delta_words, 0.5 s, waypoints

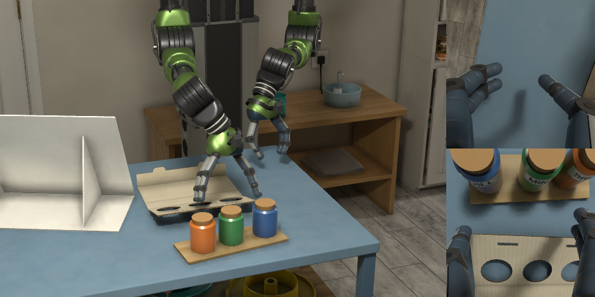R 4 730 1542, 7 90 -43, -89 -14 -43, 126, tips 0 -75 146, 12 74 147, -12 74 146. L 119 747 1838, 19 94 -28, -89 4 -46, 46, tips 0 32 146, 12 -32 147, -12 -32 147. Base. Camera 807, 0 37 93, 100 1 0

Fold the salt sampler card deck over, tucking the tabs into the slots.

R right 3 down 1 near 9 tipaway 0t500500499i500499500m500499500 L right 4 down 1 away 1 tipaway 1 tipright 2t500500500i500499500m500500500 B500500500
